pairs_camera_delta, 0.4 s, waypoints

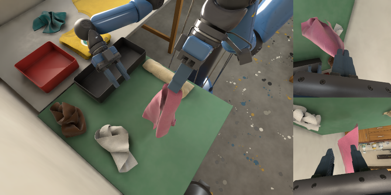R -94 -63 635, 57 81 13, 72 -57 40, 41. L 71 -29 416, -40 74 54, -45 35 -82, 3. Base. Camera 1503, 1 -47 -88

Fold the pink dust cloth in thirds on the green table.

R: position x=+0 y=+0 z=+0 | L: position x=+0 y=+0 z=+0 grip=+1 | base forward=+0 left=+0 turn_left=+0.0
